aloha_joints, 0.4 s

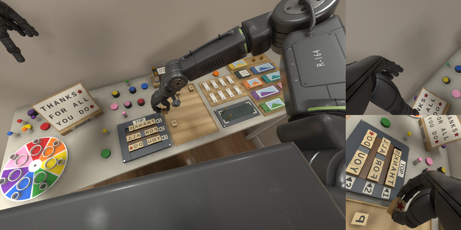R joints 102 28 -125 113 84 -37 11, 415 -38 92, -7 -24 -97, 25 93 -25, 22, tips 12 22 104, 20 56 105, 5 56 105, -8 35 48, -18 35 43. L joints 149 62 -126 117 92 -71 52, 482 260 393, 0 0 -100, -100 0 0, 81, tips 13 10 103, 18 -89 104, 3 -90 105, -11 -90 102, -24 -88 86. Torso joints 736. Base. Head -13 61. Camera 117 -13 588, 47 -10 -88, -22 -98 0
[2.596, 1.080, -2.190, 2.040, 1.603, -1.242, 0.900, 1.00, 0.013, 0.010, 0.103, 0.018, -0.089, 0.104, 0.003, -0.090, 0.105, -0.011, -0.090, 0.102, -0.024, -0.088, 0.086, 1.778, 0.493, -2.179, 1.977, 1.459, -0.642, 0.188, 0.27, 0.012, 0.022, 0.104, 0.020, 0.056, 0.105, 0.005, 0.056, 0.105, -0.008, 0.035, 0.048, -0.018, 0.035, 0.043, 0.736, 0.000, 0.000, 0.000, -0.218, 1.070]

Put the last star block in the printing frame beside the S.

[2.598, 1.079, -2.188, 2.036, 1.609, -1.245, 0.896, 1.00, 0.013, 0.010, 0.103, 0.018, -0.089, 0.104, 0.003, -0.090, 0.105, -0.011, -0.090, 0.102, -0.024, -0.088, 0.086, 1.642, 0.258, -2.022, 2.016, 0.904, -0.978, 1.348, 0.09, 0.013, 0.034, 0.101, 0.019, 0.050, 0.104, 0.005, 0.051, 0.104, -0.009, 0.035, 0.047, -0.018, 0.035, 0.043, 0.734, 0.000, 0.000, 0.000, -0.218, 1.069]
